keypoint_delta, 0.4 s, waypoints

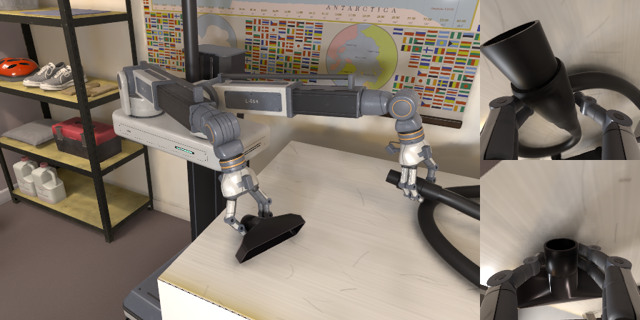R 37 530 693, 30 92 -23, 77 -9 63, 41, tips 0 -28 144, 12 30 147, -12 30 146. L 492 496 809, 35 92 -14, 82 -23 52, 41, tips 0 28 145, 12 -29 147, -12 -30 147. Camera 558, 1 45 89, 100 -1 0

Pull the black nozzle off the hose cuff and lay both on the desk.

R500502499472504479528496524t500479501i500518500m500519500 L500500500534490521467509479t500524500i500476499m500482500
